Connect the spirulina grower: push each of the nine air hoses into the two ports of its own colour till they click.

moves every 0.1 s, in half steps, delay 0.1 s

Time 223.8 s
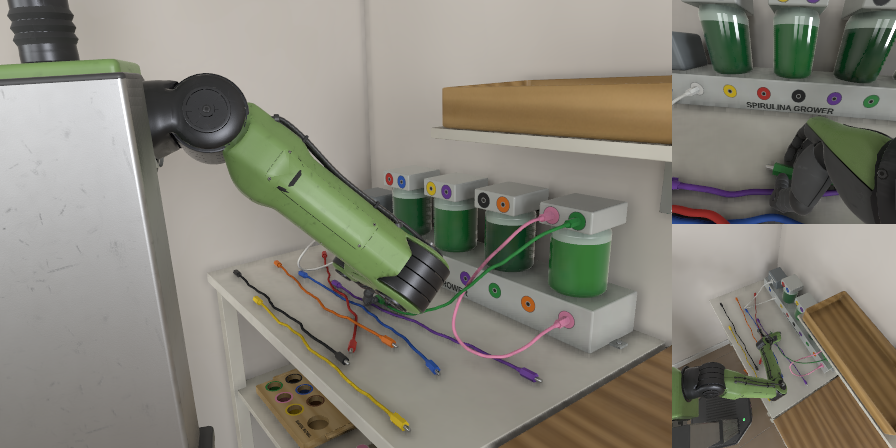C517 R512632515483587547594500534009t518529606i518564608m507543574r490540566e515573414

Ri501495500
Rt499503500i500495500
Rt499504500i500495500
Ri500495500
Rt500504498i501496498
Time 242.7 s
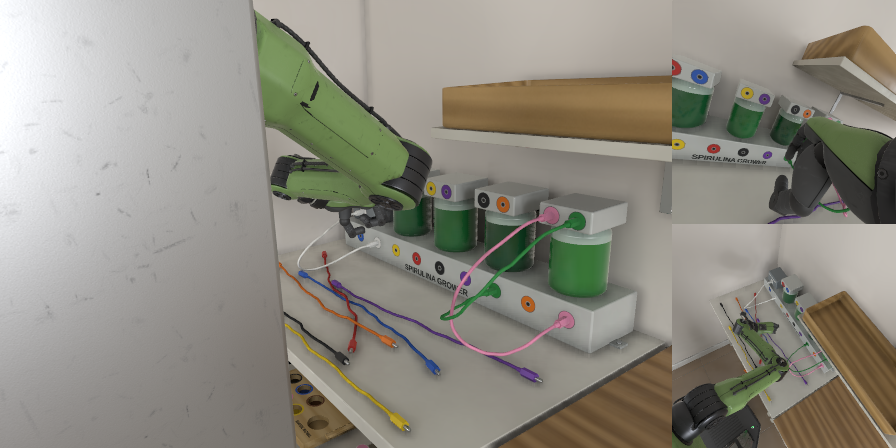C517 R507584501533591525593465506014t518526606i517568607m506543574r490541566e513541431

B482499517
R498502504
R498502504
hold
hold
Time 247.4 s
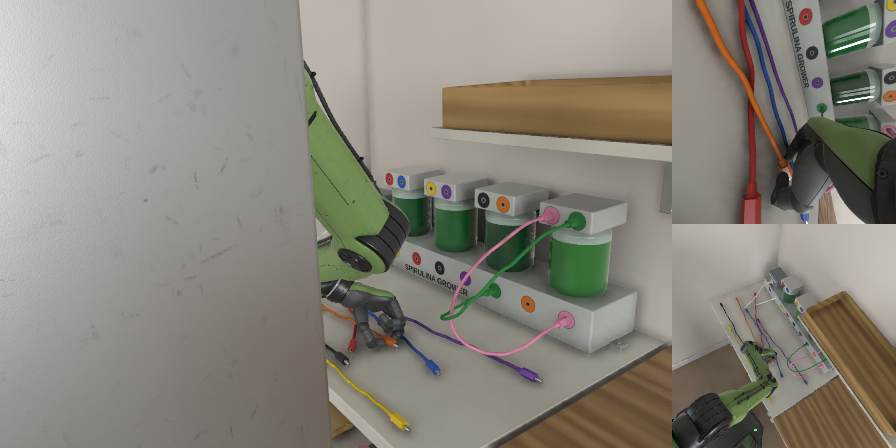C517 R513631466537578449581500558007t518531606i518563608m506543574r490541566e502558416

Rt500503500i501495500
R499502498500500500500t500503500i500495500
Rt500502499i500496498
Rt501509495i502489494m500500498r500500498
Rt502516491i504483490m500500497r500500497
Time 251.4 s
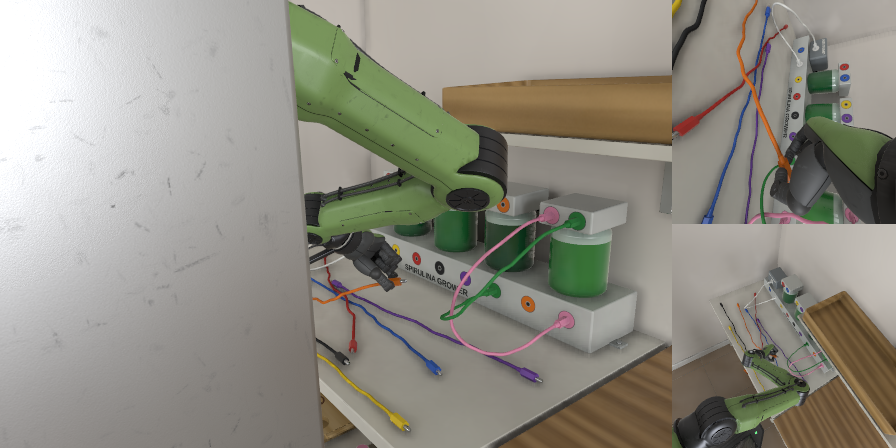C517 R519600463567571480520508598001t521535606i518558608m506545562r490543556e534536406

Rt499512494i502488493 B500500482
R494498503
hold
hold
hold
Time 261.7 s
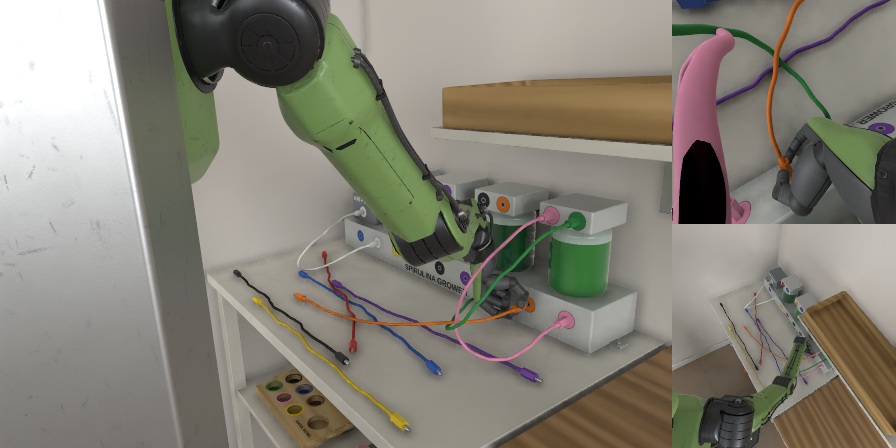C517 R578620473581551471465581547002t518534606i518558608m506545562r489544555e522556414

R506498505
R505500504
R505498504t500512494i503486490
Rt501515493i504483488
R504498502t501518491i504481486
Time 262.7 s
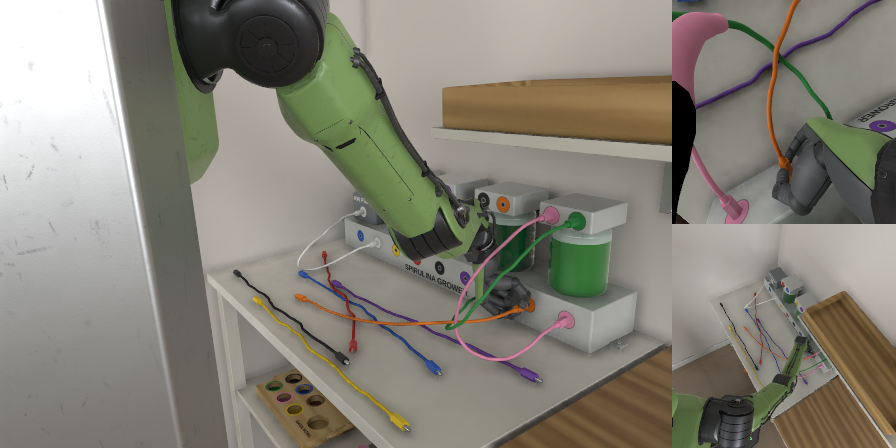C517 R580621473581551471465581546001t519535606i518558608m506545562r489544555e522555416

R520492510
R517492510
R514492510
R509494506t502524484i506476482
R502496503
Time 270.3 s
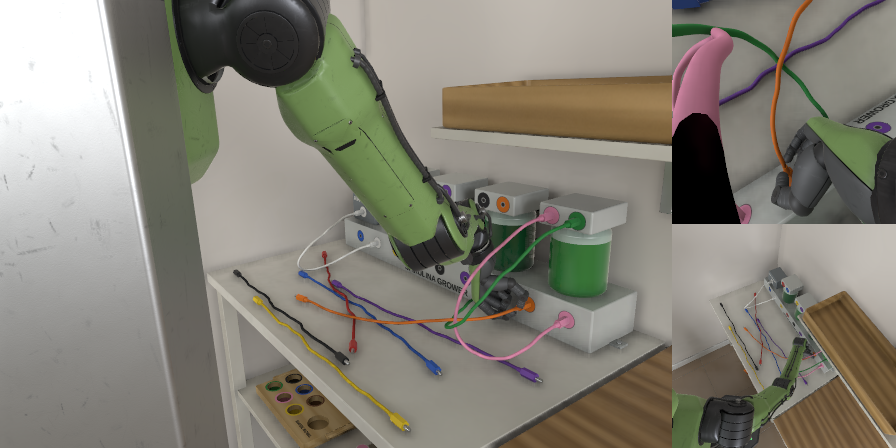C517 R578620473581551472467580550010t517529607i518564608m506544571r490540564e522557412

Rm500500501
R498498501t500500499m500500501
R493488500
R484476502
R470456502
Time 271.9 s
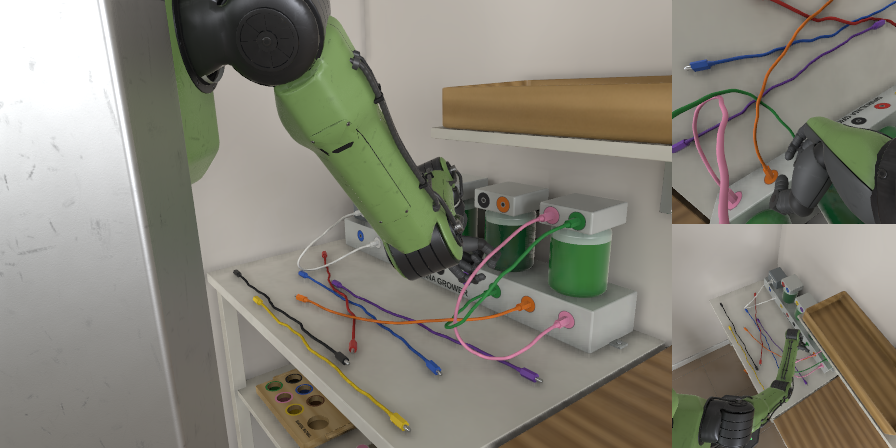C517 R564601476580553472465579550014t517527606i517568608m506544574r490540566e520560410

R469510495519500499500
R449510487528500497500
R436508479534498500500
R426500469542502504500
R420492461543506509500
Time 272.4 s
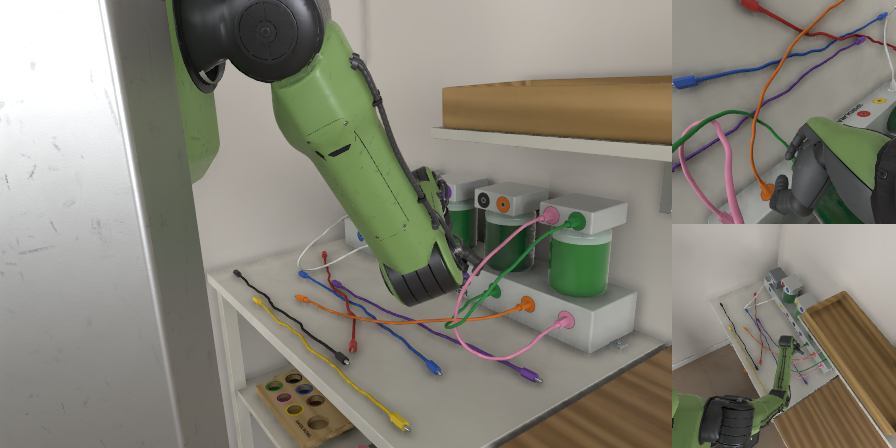C517 R554603474581557483465568565014t517527606i517568608m506544574r490540566e517566398

R415488453534512517500
R413490447522516521500
R415490440506518523500
R421486434491518521500
R434480424478518518500
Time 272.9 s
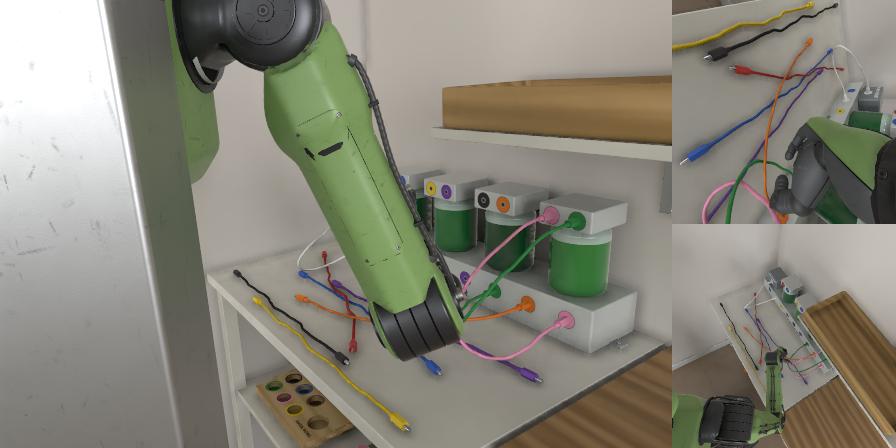C517 R531601461570571491466544583014t517527606i517568608m506544574r490540566e511570377

R446474418473518514500
R459472411477520509500
R470476406486522508500
R480492406496528505500
R489506412508534504500
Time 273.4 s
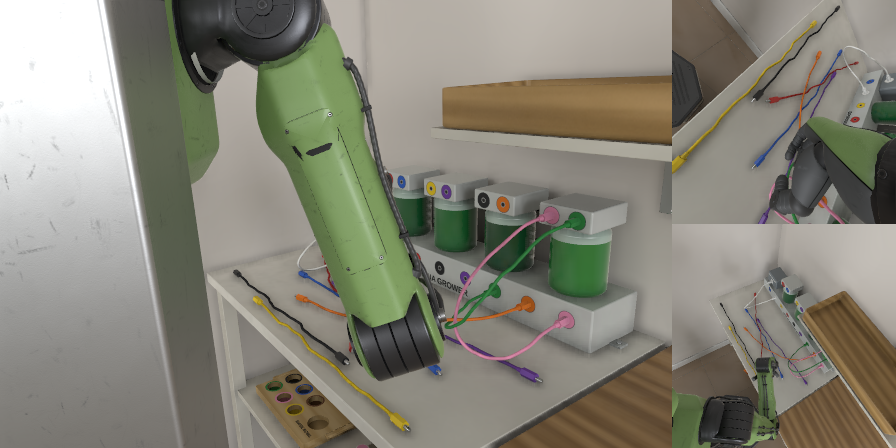C517 R517595438557575468475553581014t517527606i517568608m506544574r490540566e506572369

R492508430512530503500
R491506453511522505500
R494504477505512504500
hold
hold
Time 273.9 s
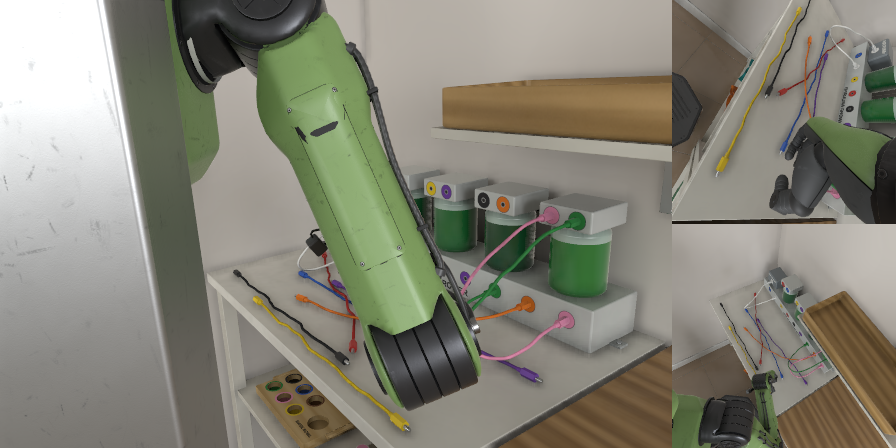C517 R514596422547580463492546588014t517527606i517568608m506544574r490540566e509566351

R500500500500500500500
hold
hold
hold
hold
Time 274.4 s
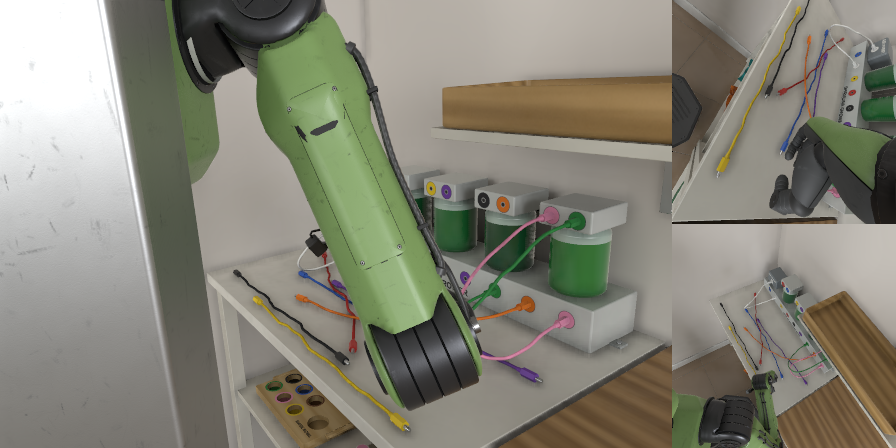C517 R514596421546580462492546589014t517527606i517568608m506544574r490540566e510566351

B499500503
B496500511
R500498500 B491500524
B486500537
R497498499 B482499549
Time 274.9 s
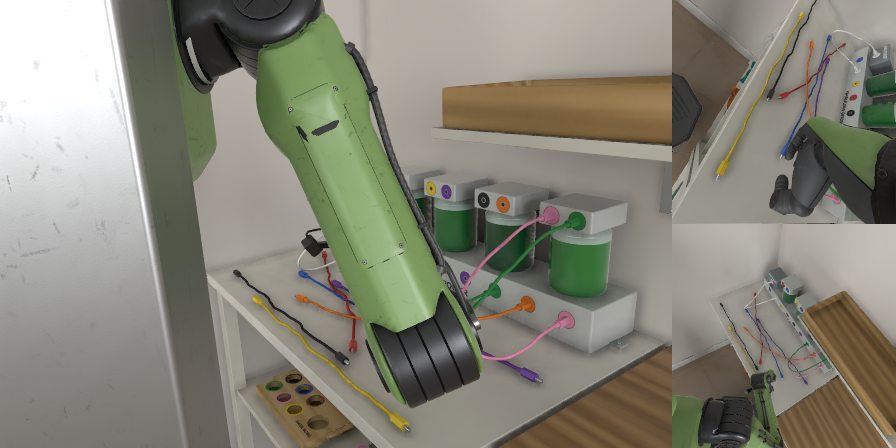C517 R512596423548580464488546588014t517527606i517568608m506544574r490540566e510566352

B479499559
B476498567
B473498573
R500500500 B472498577
B471498578
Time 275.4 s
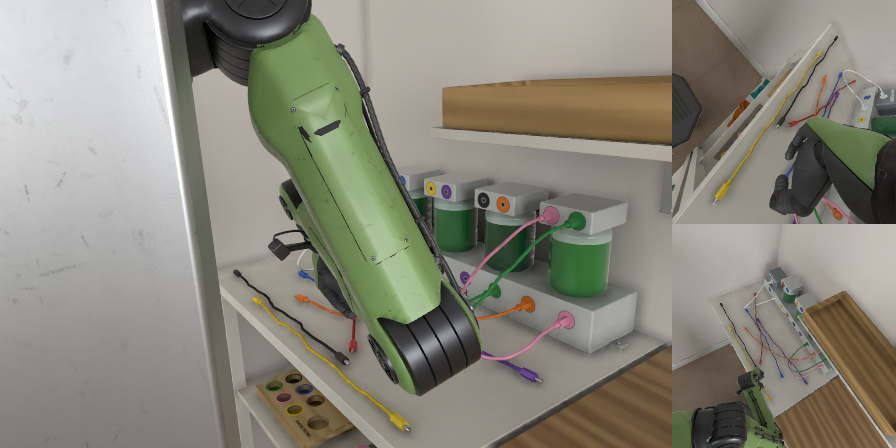C517 R496596427555580477468546583014t517527606i517568608m506544574r490540566e511566357

B471498578
B472498575
B474498571
B477498564
B480499555
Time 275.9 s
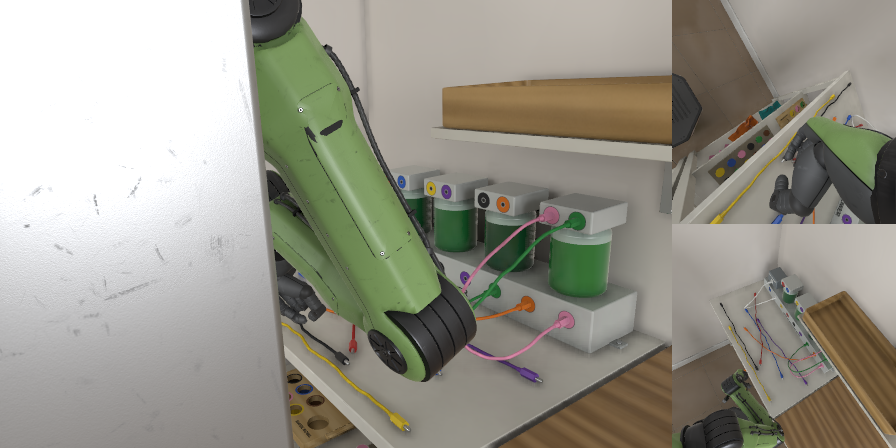C517 R477596426559580493446546571014t517527606i517568608m506544574r490540566e511566363

B483499544
B487499533
B492499521
R500500500 B497499508
R502502500 B504499500
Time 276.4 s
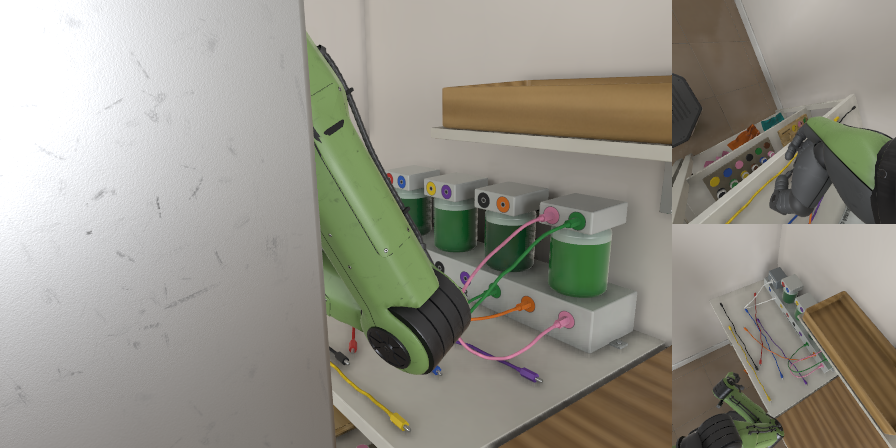C517 R469596424560580501438546563014t517527606i517568608m506544574r490540566e510566367

B513499497
R498500502 B523499497
B531499497
B539500497
B547500496
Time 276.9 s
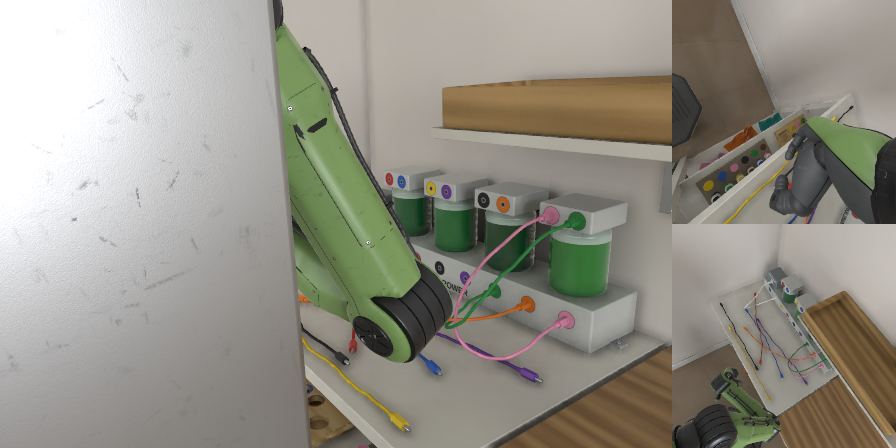C517 R465596432560580500439546564014t517527606i517568608m506544574r490540566e506566372

B554500494
B560499491
B564499490
B567499490
B570499491
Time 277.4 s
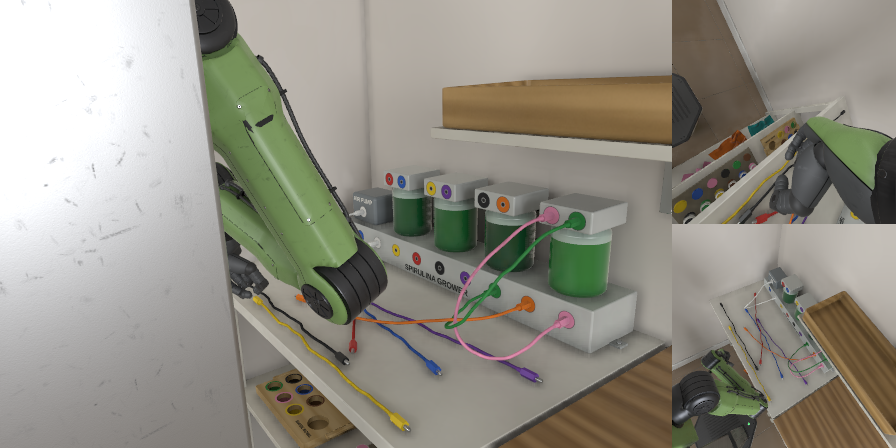C517 R451596457560580498441546566014t517527606i517568608m506544574r490540566e492566395

B571499489
B571499489
B570499490
B567499491
B563500491
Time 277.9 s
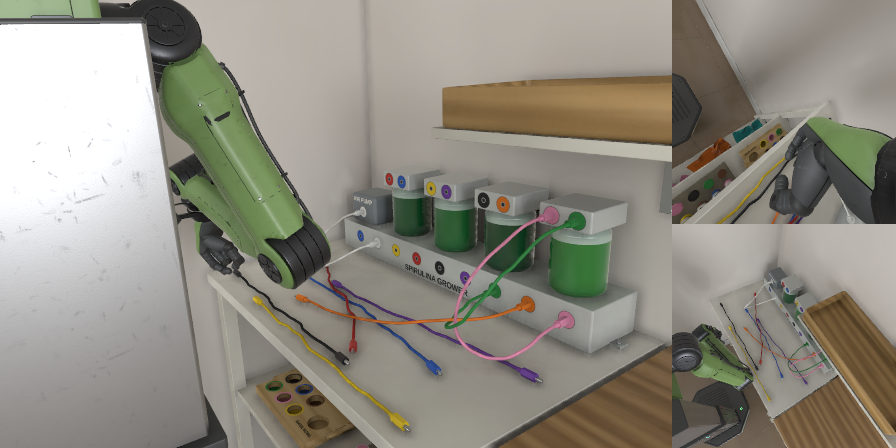C517 R436596488560580495444546569014t517527606i517568608m506544574r490540566e474566425

B558500492
B553500491
B546500492
B538500494
B529500495
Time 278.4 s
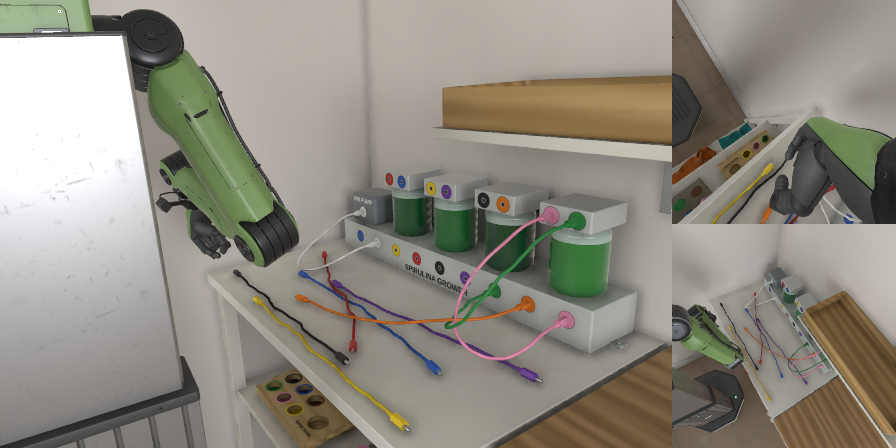C517 R426596511559580493446546570014t517527606i517568608m506544574r490540566e460566449

B521500496
B512500498
B504500496
B499500485
B499500469
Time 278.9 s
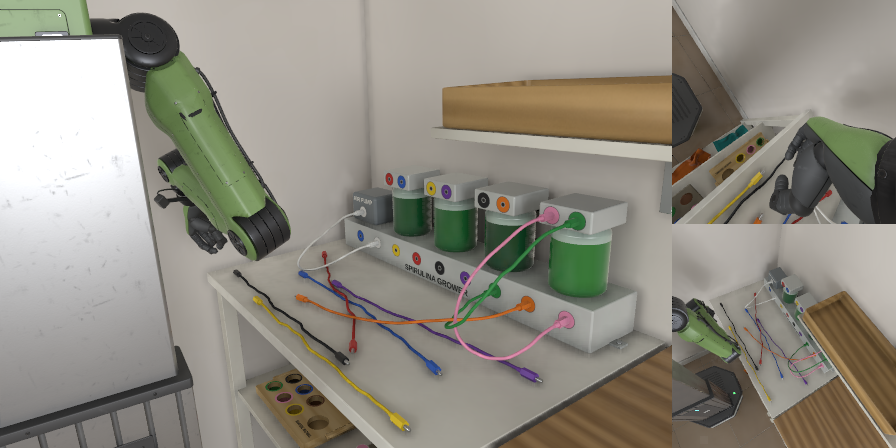C517 R423596519559580493446546571014t517527606i517568608m506544574r490540566e456566457

R504500498 B500500452
B500500441
B500500433
B500500429
B500500428
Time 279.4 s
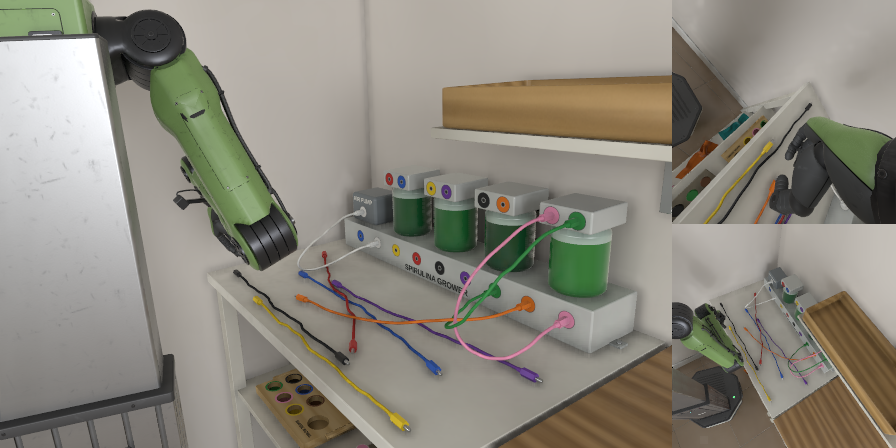C517 R440596510557580481461546580014t517527606i517568608m506544574r490540566e460566444

B500500433
B500500441
B500500452
B500500466
B500500483
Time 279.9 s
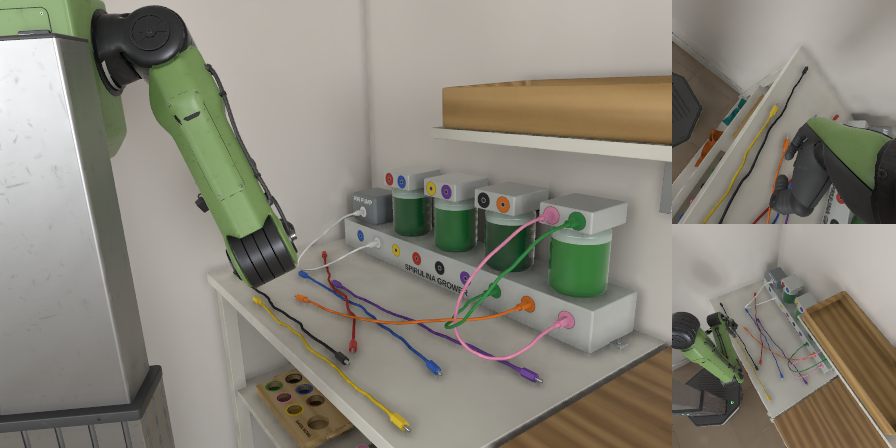C517 R456596496551580470480546587014t517527606i517568608m506544574r490540566e462566427

hold
R499500503
hold
hold
hold
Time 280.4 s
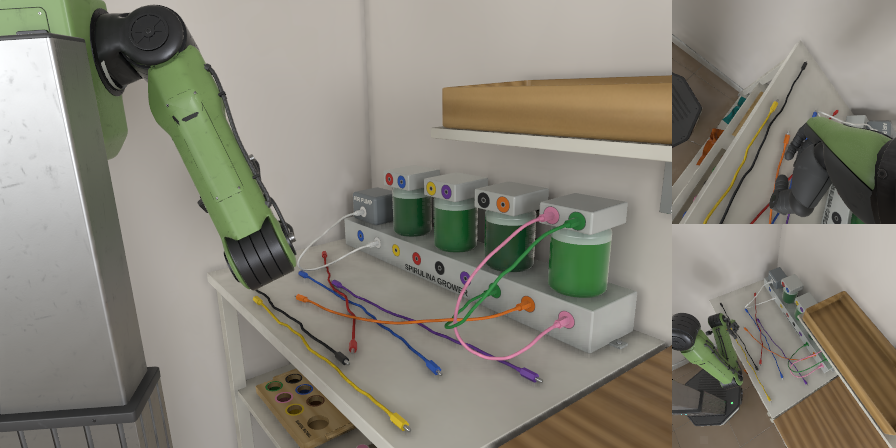C517 R457596495551580469481546587014t517527606i517568608m506544574r490540566e462566425

E497500
E479500
E449500
E419500
E402500
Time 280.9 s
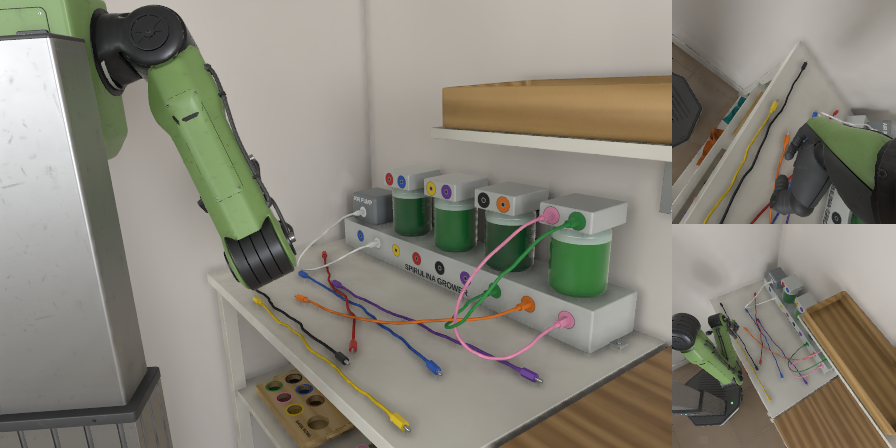C517 R457596495551580469481546587014t517527606i517568608m506544574r490540566e462566425

E405500
E430500
hold
hold
hold
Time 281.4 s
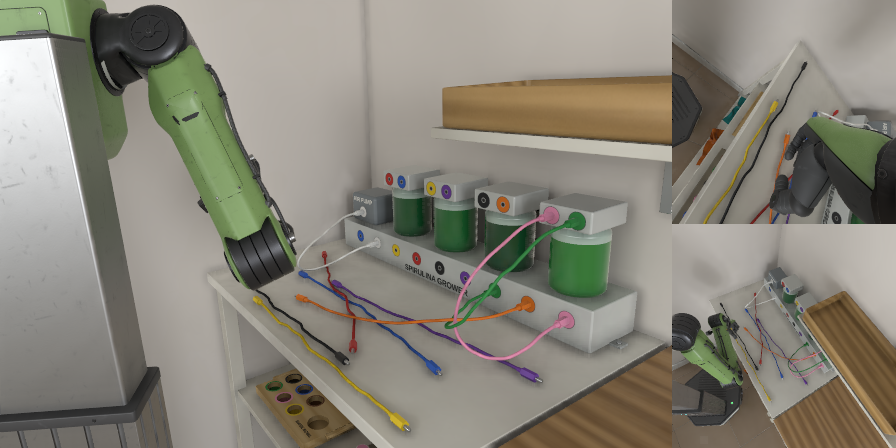C517 R457596495551580469481546587014t517527606i517568608m506544574r490540566e462566425

hold
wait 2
R500504500500502500500
R502522497505512503500
R507544493509526508500
R514568485513542513500
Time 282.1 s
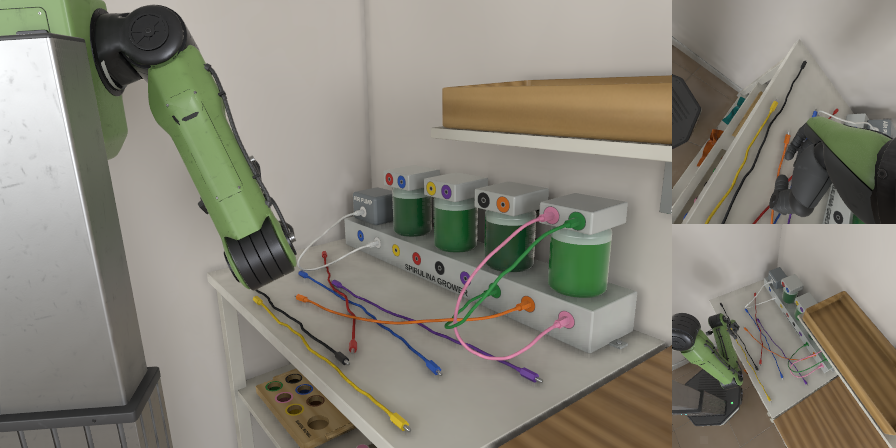C517 R457598495549581468484545588014t517527606i517568608m506544574r490540566e462565424

R520584479517552515500
R522584480520556517500
R522574488524554518500
R518554504531548519500
R519538519534544521500
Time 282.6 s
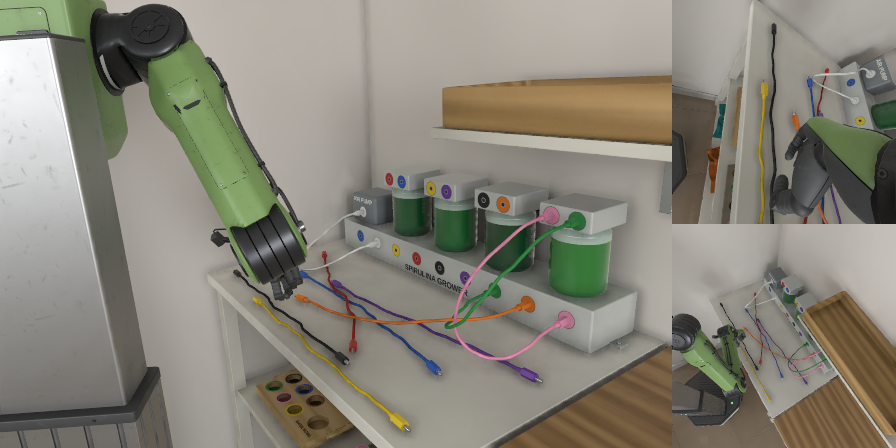C517 R461618491522591466520530593014t517527606i517568608m506544574r490540566e467559414

R518522535537542523500
R519512545540540527500
R520504548540538530500
R521498549540536534500
R523490550539532536500
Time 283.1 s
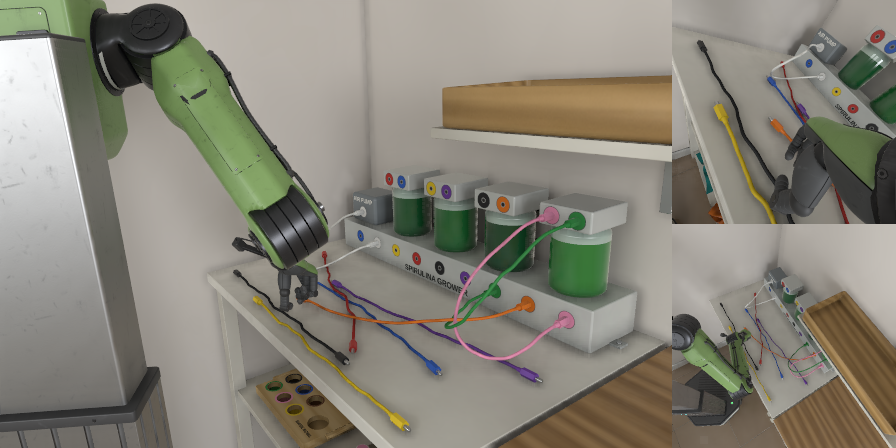C517 R465625501491600496550508586014t517527606i517568608m506544574r490540566e475553413

R523484550534528536500
R519482545528520531500
R514482537520514524500
R508488521512508515500
hold
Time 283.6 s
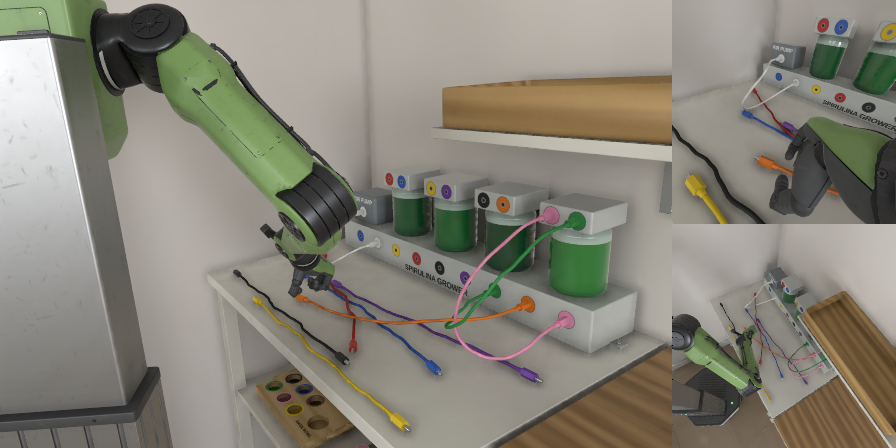C517 R469621513465590527567504574014t517527606i517568608m506544574r490540566e485546416

hold
R499500502
R500502504
R496516518502502497500
R489534533505502496500
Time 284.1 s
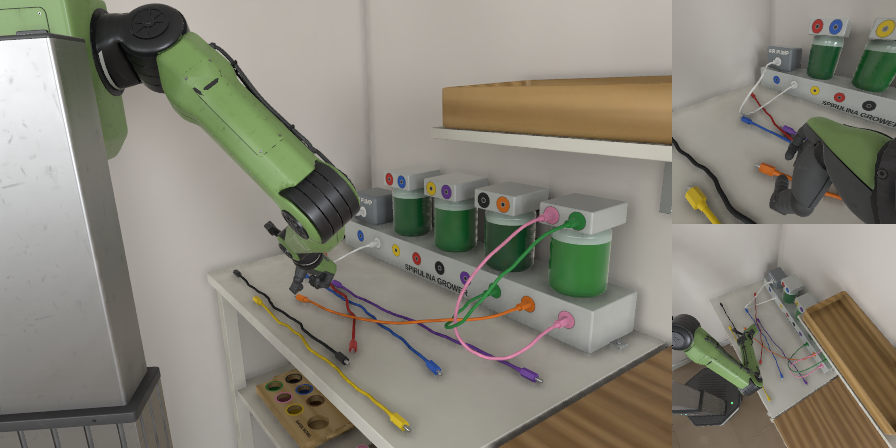C517 R469621515464588529568503573014t517527606i517568608m506544574r490540566e485546417

R485548535
R486550527
R490536515501500498500
R497520505t500504500i500496500
R502510501t500505500i500495500
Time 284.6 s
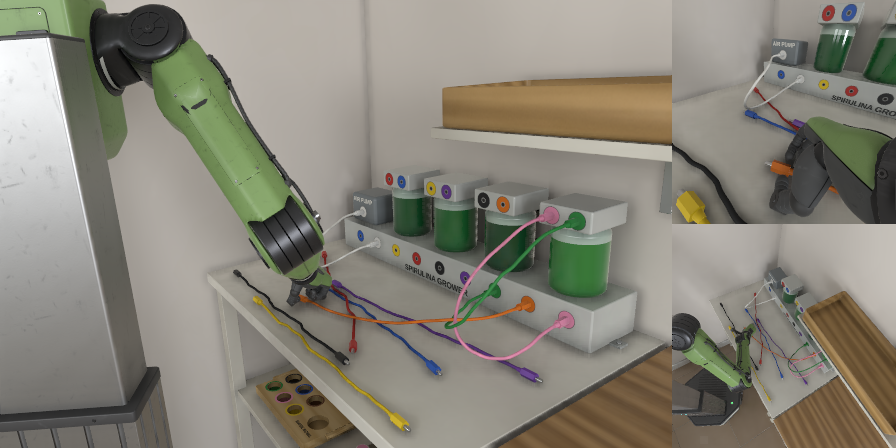C517 R466631522466588532569500573014t517527606i517568608m506544574r490540566e472559421

R500506500i500495500
R500502500i501495500
Ri501495500
Rt500501500i501495500
Rt500503500i500495500
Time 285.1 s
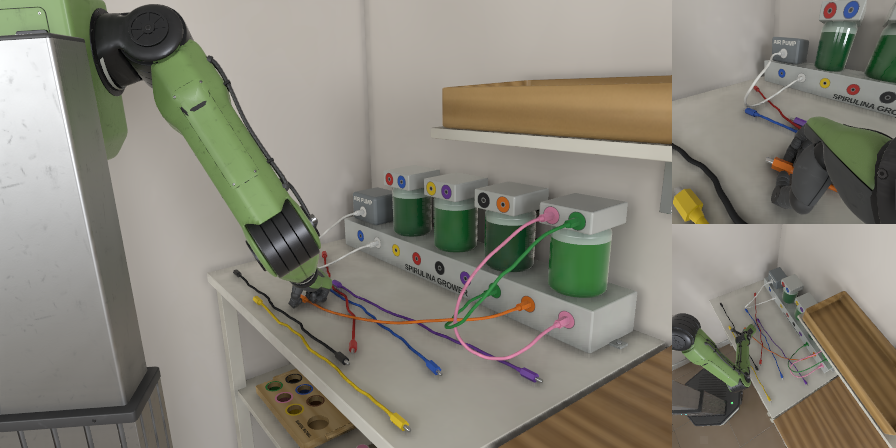C517 R466632522466588532568500573005t517532606i518560608m506544574r490540566e471560421

Rt500501500i500499499
Rt501507497i501493496m500500499r500500499
Rt502513493i503487492m500500497r500500497
Rt501515492i503485491
Rt501512494i502488493m500500497r500500497
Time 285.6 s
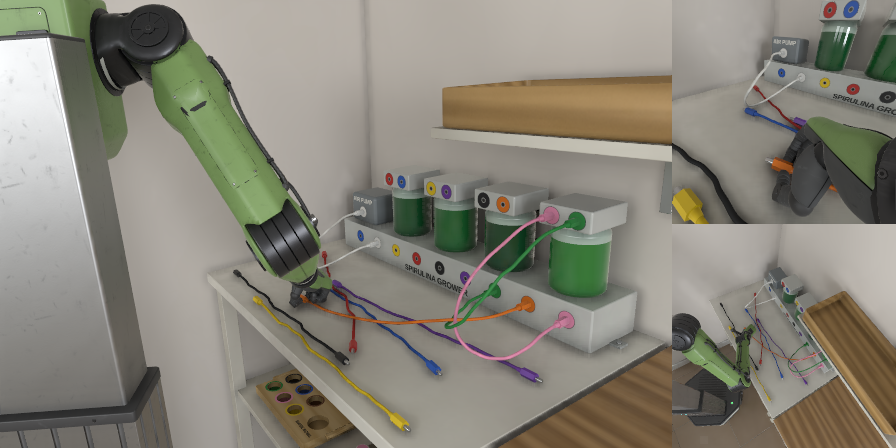C517 R466632522466588532569500573002t518534606i518557607m506544573r490540565e471560421

Rt500507497i501492496m500500497r500500497
Rt501507497i499492496m500500497
Rm500500497r500500497
Rm500500497r500501497
Rt501509496i501490495m500500497
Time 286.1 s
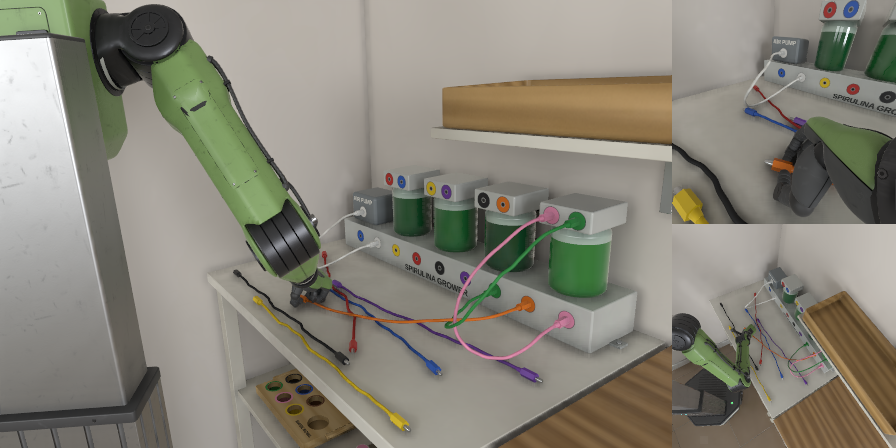C517 R466632522466588532569500573001t517534606i519557608m506544568r490540560e471560421

R500488500t502511494i502488493m500500497r500501498
R503474499m500500497r500501498
R514458497497502498500t502512494m500501498
R528448489493504496500i499488493r500501499
R547442482489506491500
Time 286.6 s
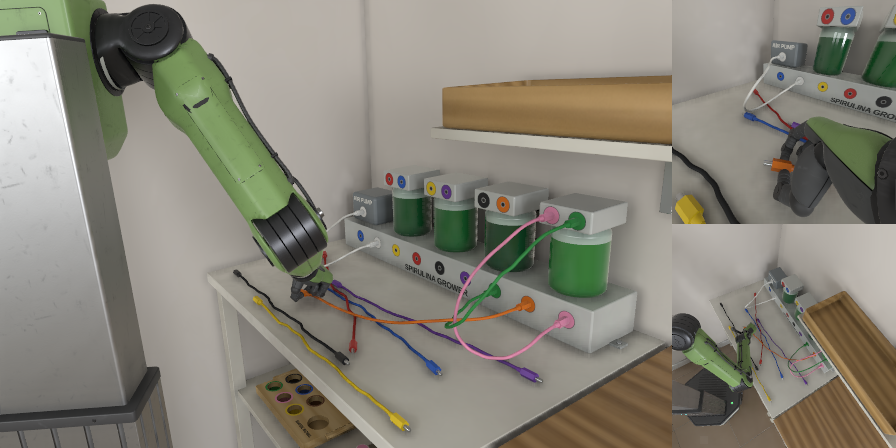C517 R468627522467589532569500572001t517535606i523557608m506544564r490542557e475557420

R563440475485508486500
R567436476483512485500m500500499
R558432479486516484500t502514493i502485491
R542430479489524488500t502517491i503483489
R528434475494534491500t503519489i504481487
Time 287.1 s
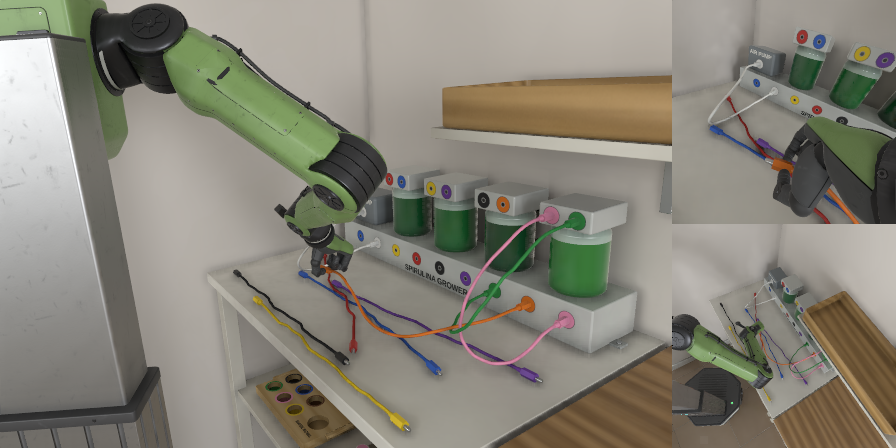C517 R483611516480595523576501565001t517535606i519557608m506545563r490543556e497535424

R532450461494542491500t504521487i504479485
R546470446494544487500t504523485i505478483
R556484433493546484500t504524484i506477482
R558490426494548482500
R557494420496548481500
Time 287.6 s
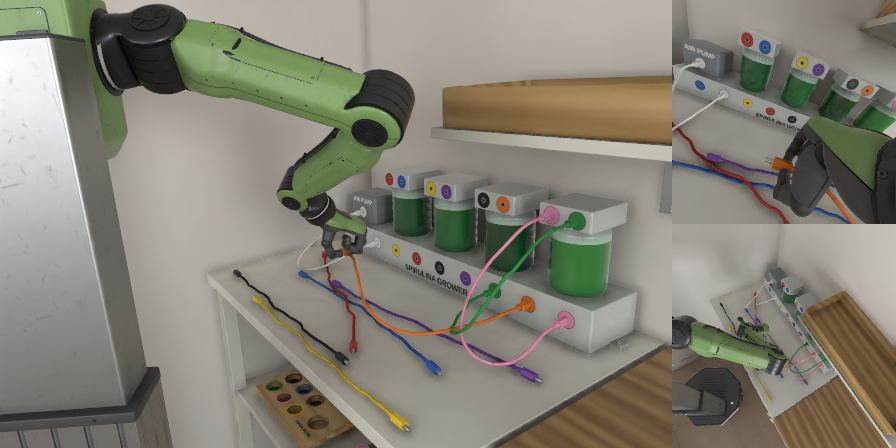C517 R493600506496598522592496538001t518535605i519557608m506545562r490543556e508516433

R555494416497548479500
R555490416499546476500
R557486420500544474500
R562482428499540471500
R565478434498536468500
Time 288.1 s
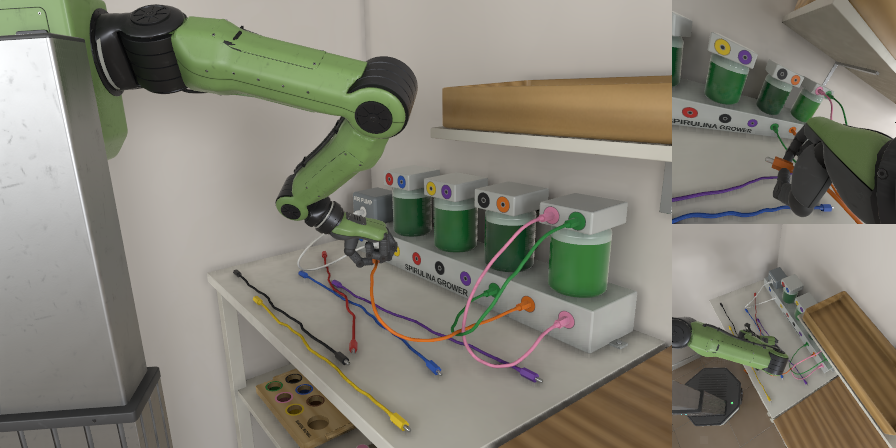C517 R511597483526595515597475493000t518535605i518557608m506545562r490543556e509513431

R571476447498532466500
R576474465501530465500
R580474489501526468500t503522486i506477483r500501499
R582472511502522471500t502518490i505481487m500501499
R582468530503520473500t501514493i503484490r500501498
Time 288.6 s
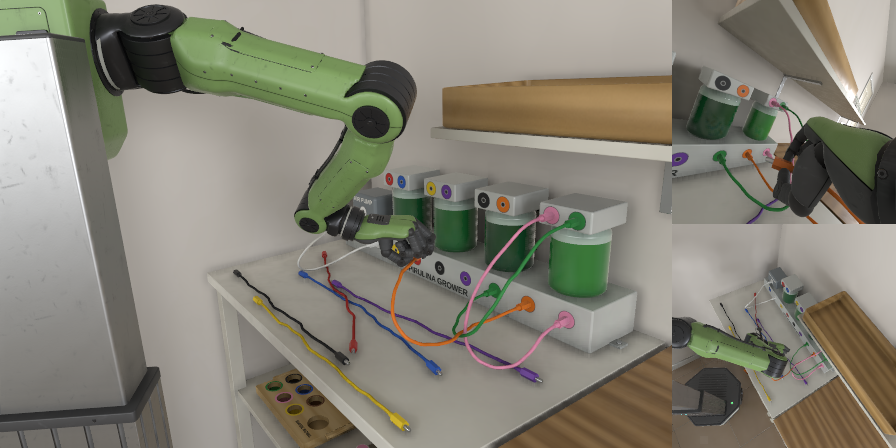C517 R531590471556583504579449467000t518535605i518557608m506545562r490543556e508515429

R582464542503520476500t501511495i503486492
R581462548504524482500t501514492i503484489r499500500
R580458550507530485500t502517490i504482487m500500501r500500501
R574460551507538493500t502520488i504480485
R568462550508542503500t503523485i505477482
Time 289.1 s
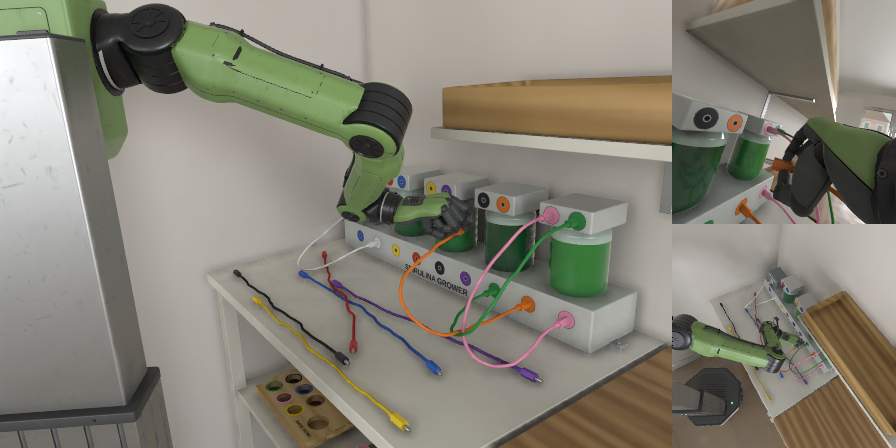C517 R553581481570571492558437449001t517535606i519557608m506546562r490544555e507523437

R556470542508540510500t504524484i506477481
R542480531509534515500t504524485
R528488520508526514500r500499500
R514494511505518510500
R506496506503508507500
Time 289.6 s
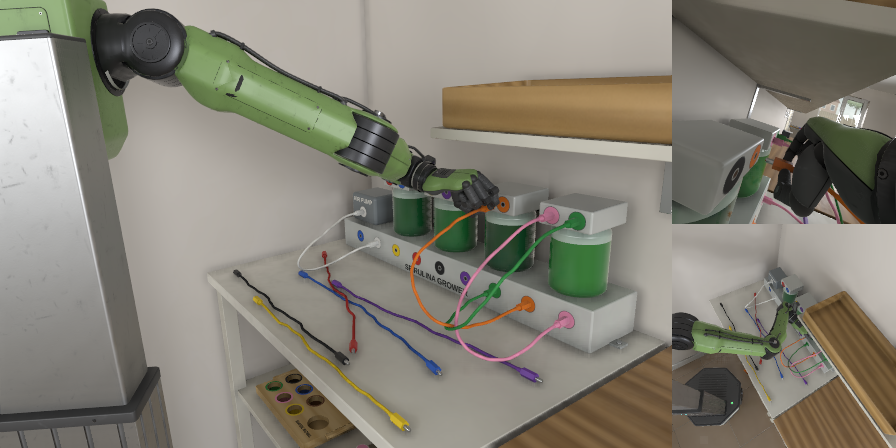C517 R567575490557578475542446428001t517535605i519557608m506546562r490544555e503532454

Rt503523485i505477482
Rt503519489i505480486m500500499r500501500
Rt502515492i504484489m500500498r500501499
Rt501510495i502488492m500500499
R503500499501500498500
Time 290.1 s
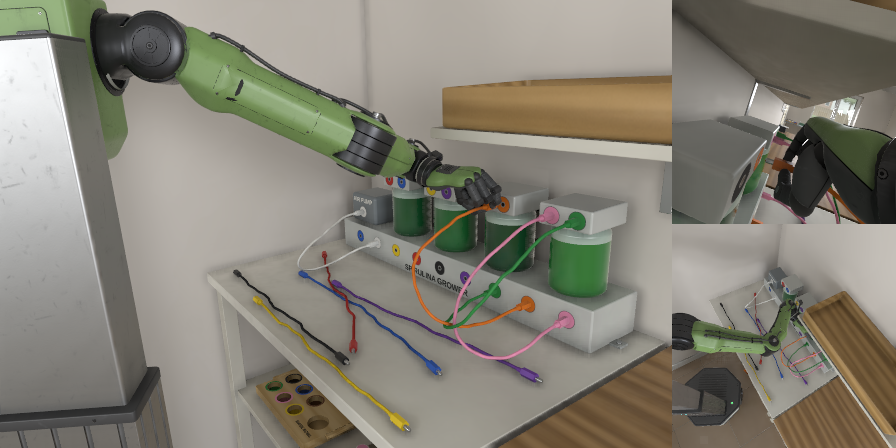C517 R567574491554580474541448425001t517535605i518557608m506546561r490544555e503532456

R509504501504500498500m500500501
R511506502507502497500
R508504503506502499500t504510495i497489493r500499501
R507500504502500501500
R506498506502498501500
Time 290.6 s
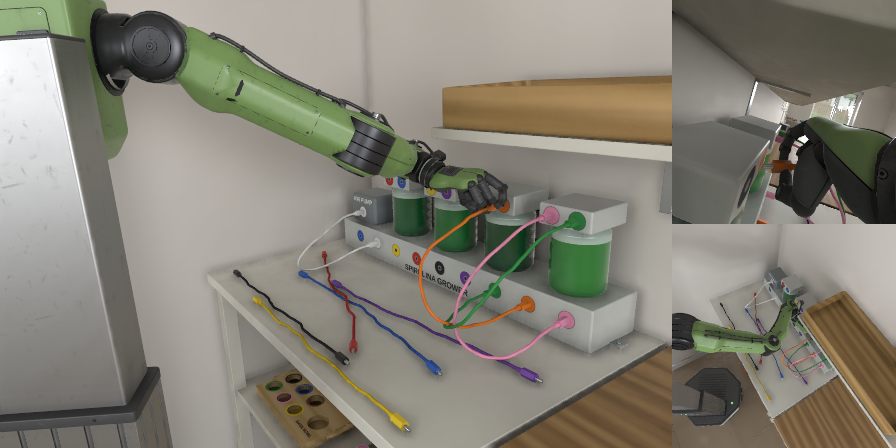C517 R569575491555580476540450423001t515535605i523556608m506546562r490544555e503532457

R505498503502500501500
R505500503502500501500
R505500503502500501500t502512494i503486491m500499501
Rt502515493i503484490
Rt503517491i504482488
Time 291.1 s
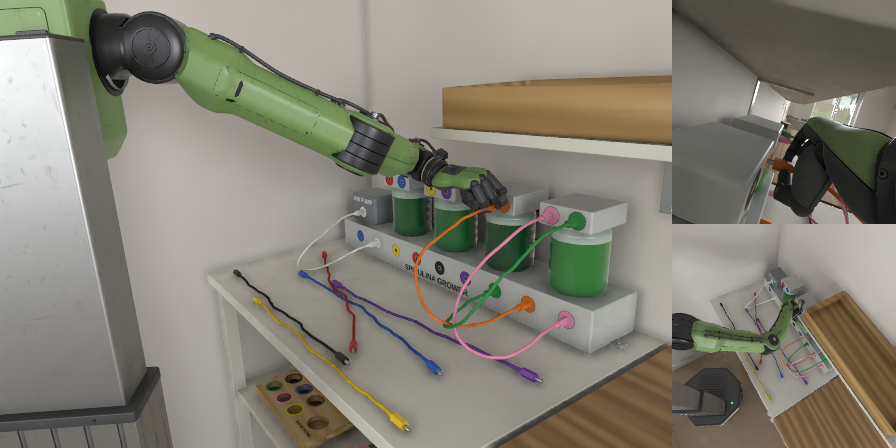C517 R570575492554581477541451423001t517535605i518557608m506545562r490543555e503532458

R503500502t503519489i504480485
Rt504522487i505478483
R507500507502500501500t505524485i506476481
R512502515507500504500
R516504519508500505500
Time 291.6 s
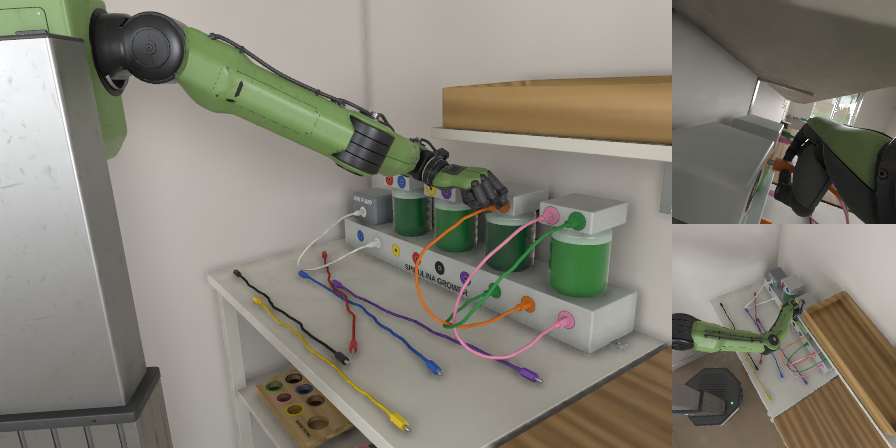C517 R571575492554581477541451423001t516535605i519557608m506545563r490543555e503532458

R516504519507498504500t505523486
R520504522507498504500
R523504524507498504500t505523485i505476482
R521506523
hold
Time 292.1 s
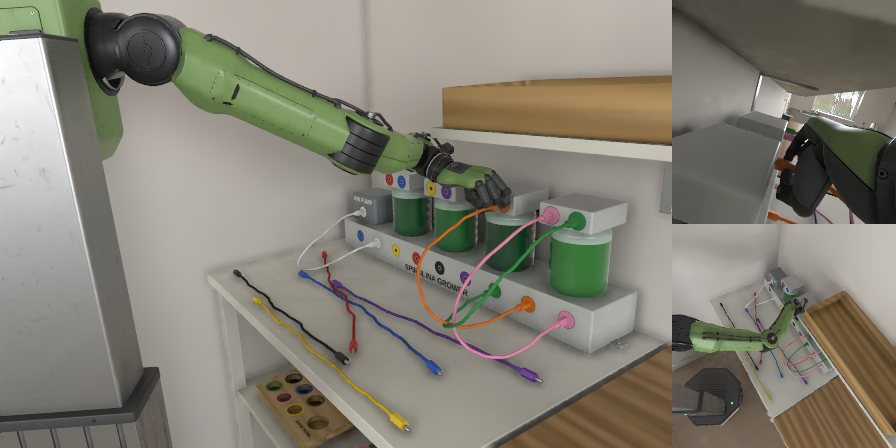C517 R573576494551584482541458419000t514536604i518558608m506545563r490543555e502532462

Rt508521488i506475482
R511504516
hold
R506502509497498501500
R499498497492498497500
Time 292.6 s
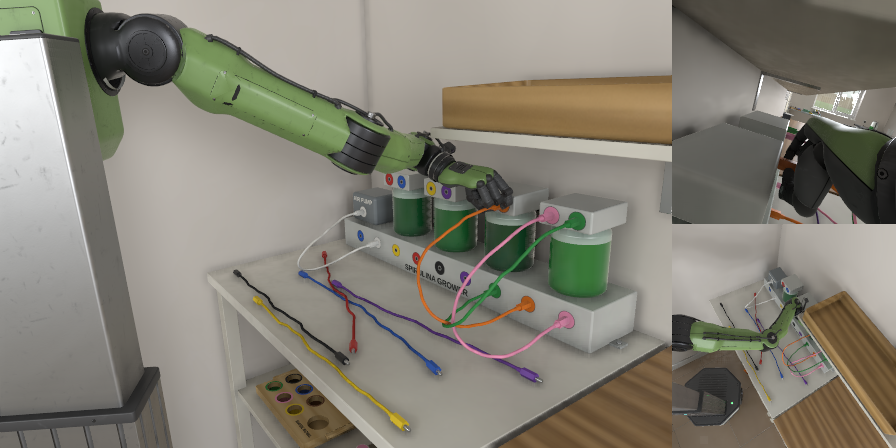C517 R573576495551585483541459419000t513538603i518559608m506545563r490543555e502533462

R494496491489498495500
R490496489490498496500
R487496490494500499500
R489496491
R493498493t505522486
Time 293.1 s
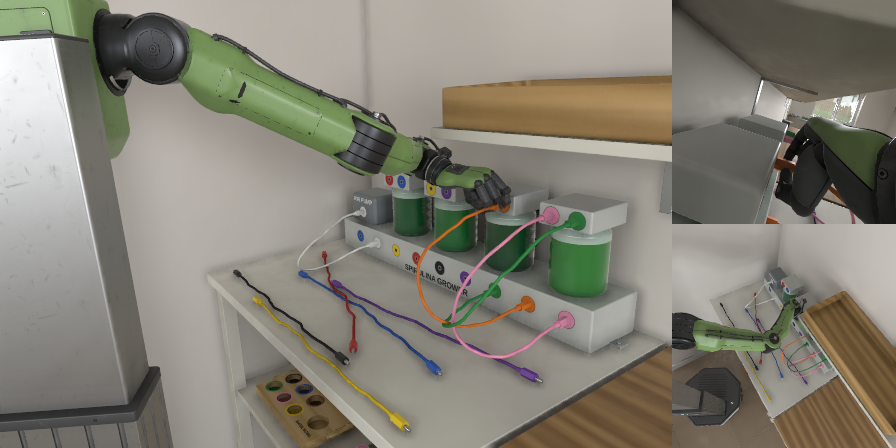C517 R572575494553582479541453422000t516537604i518558609m506545563r490543555e503532459

R496498495
R497498498t502512494i503486492
Rt500501500i500499500
Rt500499500i500501500
R497500498500500500500t501497500i500502499
